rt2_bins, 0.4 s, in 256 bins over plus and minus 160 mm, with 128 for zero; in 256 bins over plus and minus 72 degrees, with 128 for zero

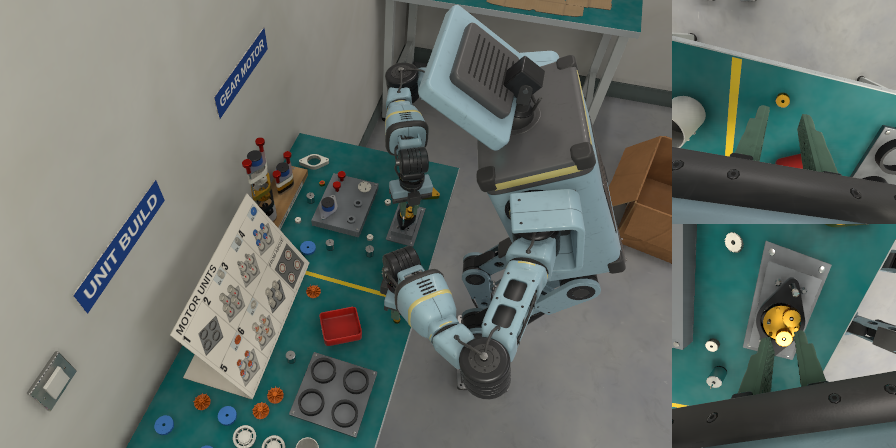R 343 -1 82, 0 0 -100, -95 -32 0, 24. L 354 314 69, 0 0 -100, 21 98 0, 33. Base. Camera 364 1060 1395, 11 -60 -79, -99 -13 -4

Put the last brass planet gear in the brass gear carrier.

0 136 88 165 128 128 146 172 128 127 91 128 128 128 180 128 128 128
